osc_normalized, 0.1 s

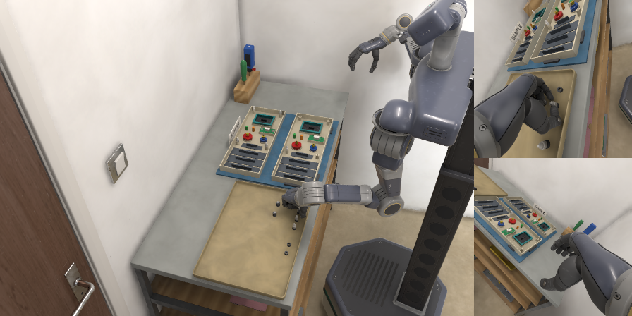R 353 -386 231, 11 22 -97, 84 50 21, 66, tips 14 6 125, 21 87 126, 4 87 125, -12 88 122, -28 89 109. L 328 279 11, 0 0 -100, -78 62 0, 5, tips 18 -32 106, 18 -62 108, 6 -43 74, -10 -40 66, -22 -39 59. Base. Camera -84 1281 1228, 41 -63 -66, -86 -51 -5

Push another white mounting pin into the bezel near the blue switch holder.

[0.000, 0.000, 0.000, 0.000, 0.000, 0.000, -0.38, 0.000, 0.000, 0.000, 0.000, 0.000, 0.000, 0.000, 0.000, 0.000, 0.000, 0.000, 0.000, 0.000, 0.000, 0.000, 0.000, 0.000, 0.000, 0.000, 0.000, 0.000, 0.96, 0.000, 0.000, 0.000, 0.006, 0.008, 0.000, 0.000, 0.000, 0.000, 0.000, 0.000, 0.000, 0.000, 0.000, 0.000, 0.000, 0.000, 0.000]
